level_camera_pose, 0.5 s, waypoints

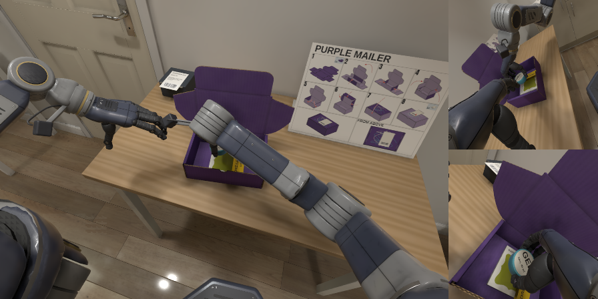R -20 508 416, 0 100 0, 16 0 99, 50, tips 15 14 124, 21 78 126, 4 80 125, -12 73 121, -28 75 109. L -226 438 366, 13 99 2, -98 14 -14, 96, tips 16 25 115, 21 -118 116, 4 -120 117, -12 -120 113, -28 -115 95. Base. Head 12 52. Camera 1385, 0 79 61, 100 0 0
R495627354500600500516500599050t500500500i500500500m500500500r500500500l500500500 L444609342513599502402514486096t500500500i500500500m500500500r500500500l500500500 B500500500 E500500

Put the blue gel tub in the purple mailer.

R495642354500600500516500599035t501523496i499486498m500492499r500499500 Ll500498499
